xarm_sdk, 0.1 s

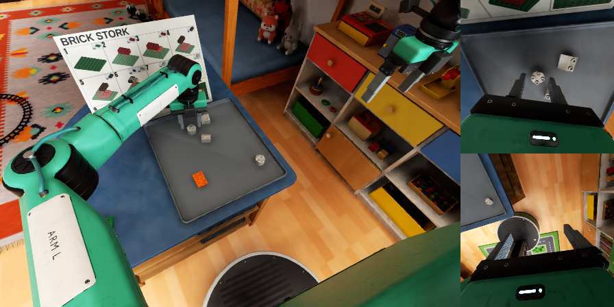R 422 -331 306, 0 0 -100, 0 -100 0, 110. L 696 86 46, 1 0 -100, -15 -99 0, 48. Base. Camera 199 184 607, 49 -27 -83, -37 -92 8
right.set_servo_cartesian([421.9, -330.8, 306.1, 180.0, 0.1, 0.0])
right.set_gripper_position(850)
left.set_servo_cartesian([695.8, 86.0, 45.8, 179.8, -0.8, -8.6])
left.set_gripper_position(368)
base.move(0.0, 0.0, 0.0)

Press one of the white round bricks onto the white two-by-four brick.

right.set_servo_cartesian([422.0, -330.7, 306.1, 180.0, 0.1, 0.0])
left.set_servo_cartesian([694.7, 84.7, 33.2, 179.9, -0.8, -8.6])
base.move(-0.1, -0.1, 0.0)
